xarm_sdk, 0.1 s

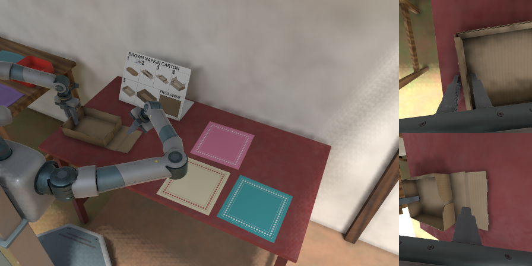R 576 -222 881, 1 58 -81, -25 -78 -57, 0. L 583 142 826, 1 0 -100, -1 -100 0, 26. Base. Camera -519 -985 2158, 67 23 -70, 34 -94 2
right.set_servo_cartesian([575.9, -222.4, 880.6, -145.0, 8.0, -12.2])
right.set_gripper_position(0)
left.set_servo_cartesian([583.4, 142.1, 825.8, 179.8, -0.3, -0.7])
left.set_gripper_position(173)
base.move(0.0, 0.0, 0.0)

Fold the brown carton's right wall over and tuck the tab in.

right.set_servo_cartesian([574.8, -264.3, 853.9, -144.8, 2.4, -3.6])
left.set_servo_cartesian([583.5, 142.1, 825.5, 179.9, -0.3, -0.8])
base.move(-0.1, 0.0, 0.0)
